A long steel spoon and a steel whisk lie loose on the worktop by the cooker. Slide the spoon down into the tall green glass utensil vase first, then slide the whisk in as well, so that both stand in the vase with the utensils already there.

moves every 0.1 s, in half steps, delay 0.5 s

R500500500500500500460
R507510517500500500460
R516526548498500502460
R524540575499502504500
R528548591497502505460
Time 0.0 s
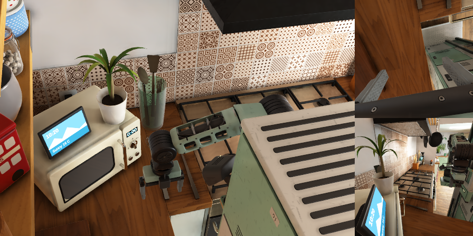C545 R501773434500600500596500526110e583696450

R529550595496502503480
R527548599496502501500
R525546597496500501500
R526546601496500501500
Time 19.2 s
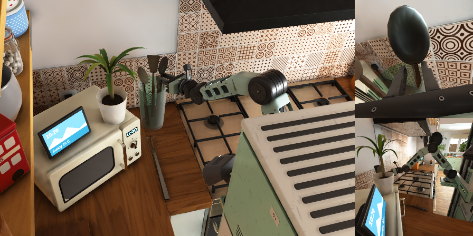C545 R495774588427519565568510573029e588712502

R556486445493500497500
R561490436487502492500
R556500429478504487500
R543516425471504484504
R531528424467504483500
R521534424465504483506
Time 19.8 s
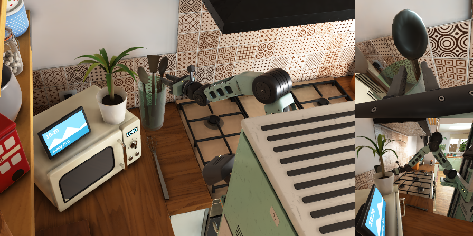C545 R500772583427519565568510573029e590709500

R513538425465504483500
R505542430467504483500
R500546433467504483500
R494548436467506483500
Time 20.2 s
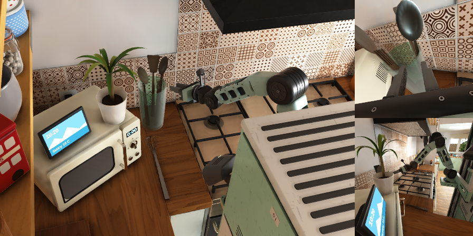C545 R511774569431536563571516569029e599699489

R491546439467506483500
R485548442467506483500
R482550446465506483500
R478552449467506483500
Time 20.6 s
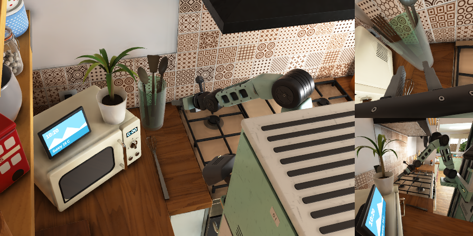C545 R513783554438558553575523562035e601695481

R474552451467506483500
R473552456467506483500
R470552460465506483500
R468552462467506485500
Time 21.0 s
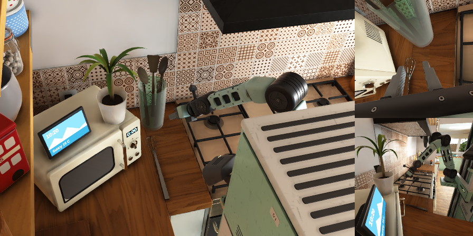C545 R511793542449576539581527553035e595695477

R464552465467508485500
R465552469467508485500
R470550476470506486500
R477542483476506490500
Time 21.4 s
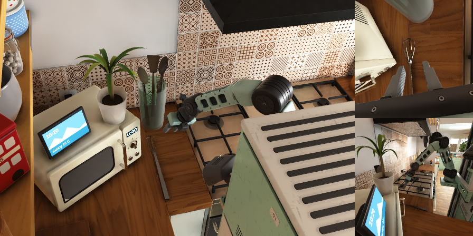C545 R506804533460589521586528542035e585700478

R487524492487504494500
hold
hold
hold
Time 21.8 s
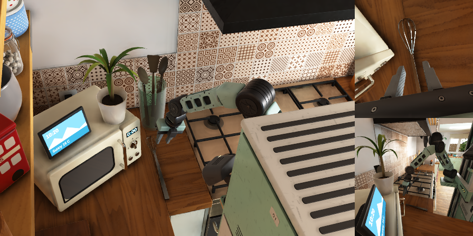C545 R498815526472596501591527530035e575709484

R502498498
R500502498
R491526497
R483554497500498500500
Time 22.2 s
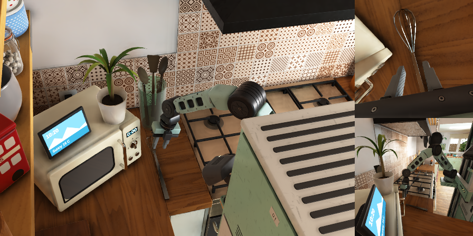C545 R496820525475597493593526526035e569716488

R481566495
R483560497500500500465
R487546496
R493534495
R497516496
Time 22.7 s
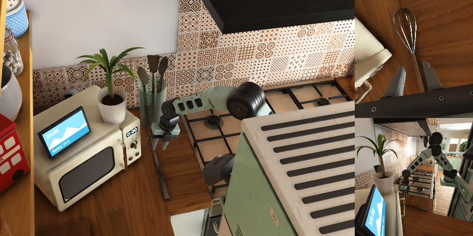C545 R495823524475597493593526526035e568717489

hold
hold
hold
hold
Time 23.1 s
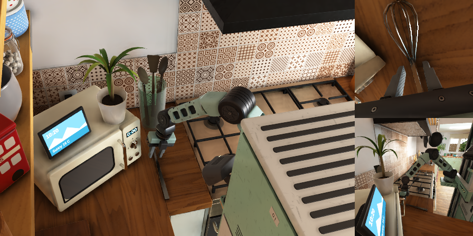C545 R492835524476597493593525527035e563725492

hold
hold
hold
R500500500
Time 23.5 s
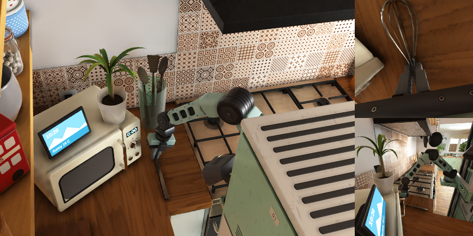C545 R491836524475597493593526527009e562726492

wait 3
R515478506505502503500
R531452516507502509500
R543426528512504514500
R546414535517508518500
R545408542519508519500
R544404548521508519500
R543404554523506519500
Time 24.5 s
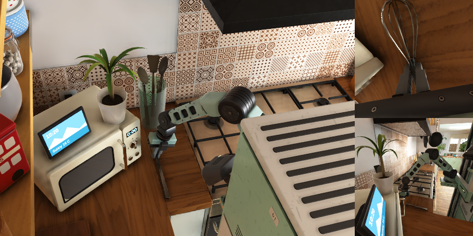C545 R493834525474596495593527527009e563725492

R538404553525506518500
R536402553527506518500
R535402553529506518500
R533398554531504517500
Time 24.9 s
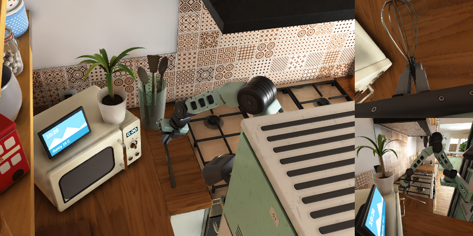C545 R502817533462592508590535526009e577711490

R528398552531502516500
R526394553533500515500
R522394549535500515500
R517392548537498515500
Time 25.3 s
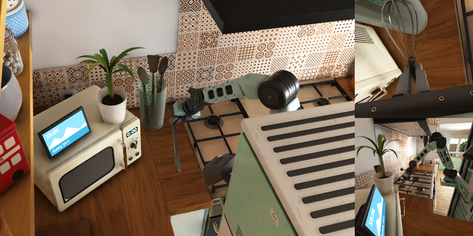C545 R510797545450583526586542529009e591700485

R511392545536494513500
R509392543536492513500
R504396540536490511500
R498398541536488511500
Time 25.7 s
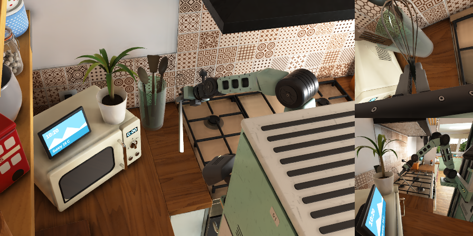C545 R516775556442568544581544539009e603694480

R492404538534486509500
R487406536534484509500
R479406536534480509500
R470410539534478509500
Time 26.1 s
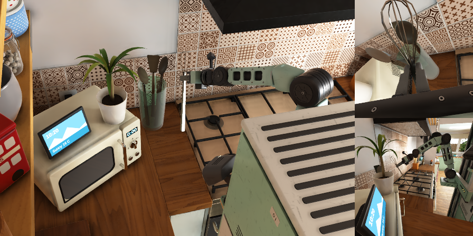C545 R519754566434549557575539553009e614691479

R459420537531478507500
R440442529529478506500
R424462522527478506500
R425484516521480505500
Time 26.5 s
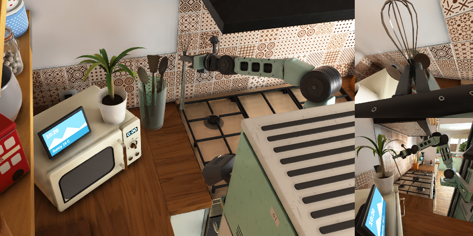C545 R517734574426531560567528569009e623693485

R441496509515484504500
R466498501
hold
hold
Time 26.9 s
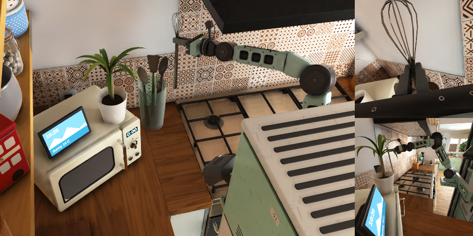C545 R507719582416515552554514583009e627701501

R502500498
R500500498502500502500
hold
R499510492
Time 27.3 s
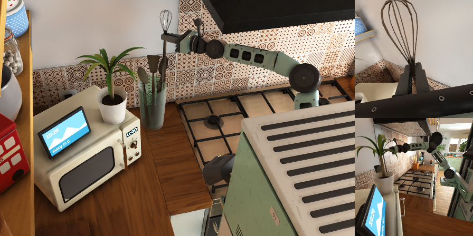C545 R497718584411509545546508589009e623711514

R494530487502498502500
R491556483505498505500
R491578481505498507500
R493594481507498505500
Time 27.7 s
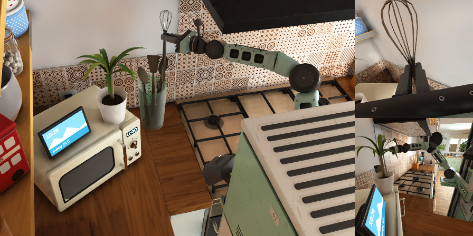C545 R497719584411508545546508589009e623711514

R500600484507496505500
R504602489507496503500
R509602493
R507600495504498499500
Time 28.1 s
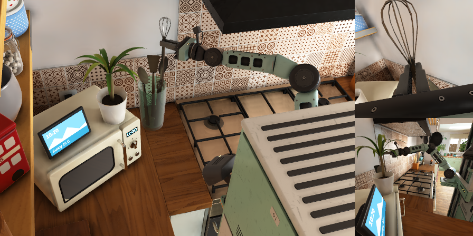C545 R495727582411505545545507589009e624714517

R506594497502498500500
R504584499502496500500
R500570500
R500554500500498500500
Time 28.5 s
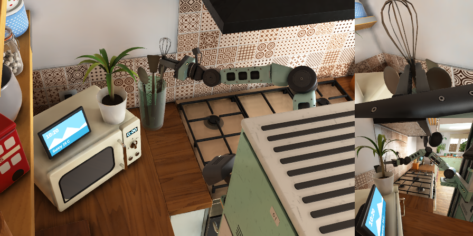C545 R496748579410500543543504590009e626725526

R498538498
R498526498498500498510
R498510498500500498507
R500500498500500500500
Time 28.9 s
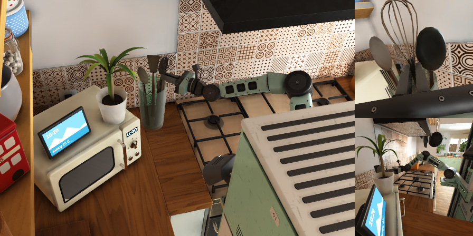C545 R497767580409499541541503591009e628737534

hold
hold
hold
R499496496500500500519
